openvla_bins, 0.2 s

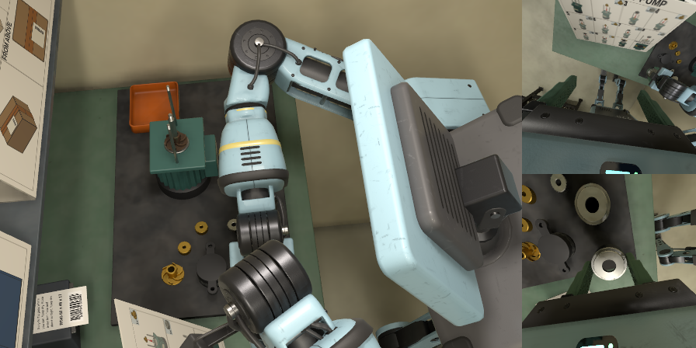R 6 189 1377, 4 45 89, 100 -7 -1, 59. L 12 223 900, 4 54 84, -22 -82 54, 110. Base. Camera 1337, -4 -54 -84

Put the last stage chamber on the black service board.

130 140 146 128 128 128 115 128 128 128 128 128 128 255 128 128 128
